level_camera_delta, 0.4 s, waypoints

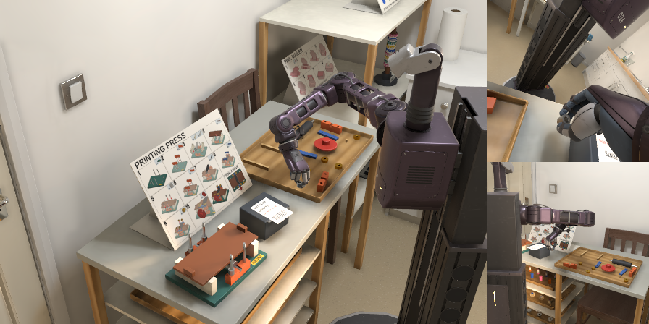R 187 1051 1477, 0 100 1, 54 1 -84, 10, tips 13 28 104, 21 49 105, 6 50 105, -8 34 49, -18 33 44. Base. Camera 1153, 0 55 84, 100 0 0

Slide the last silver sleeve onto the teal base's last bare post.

R447485410499524499490t500510496i499495498m500495498r500501498l500501499 B500500500
